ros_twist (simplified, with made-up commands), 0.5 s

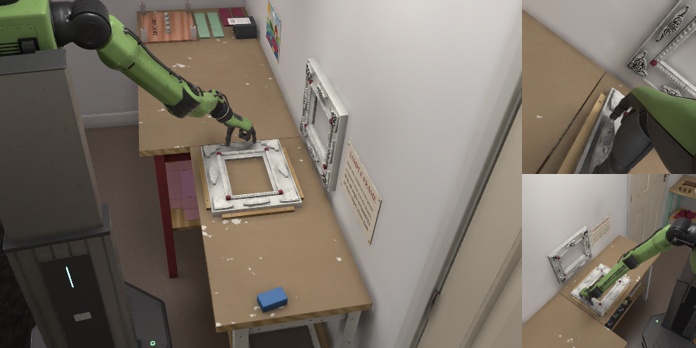R 313 -621 44, -2 -3 -100, -10 -99 3, 61, tips 15 -6 124, 15 94 125, 6 45 63, -10 44 55. Base. Camera -1166 -223 1171, 73 -24 -64, -28 -96 3

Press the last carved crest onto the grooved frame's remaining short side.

twist: {linear: {x: 0.001, y: 0.000, z: -0.008}, angular: {x: 0.02, y: -0.01, z: 0.00}}
gripper: {position: 0.046}
thumb: {thumb_x: 0.003, thumb_y: 0.000, thumb_z: 0.000}
index: {index_x: 0.000, index_y: 0.000, index_z: 0.000}
middle: {middle_x: 0.000, middle_y: 0.000, middle_z: 0.000}
ring: {ring_x: 0.000, ring_y: 0.000, ring_z: 0.000}
cmd_vel: {linear: {x: 0.000, y: 0.000}, angular: {z: 0.000}}
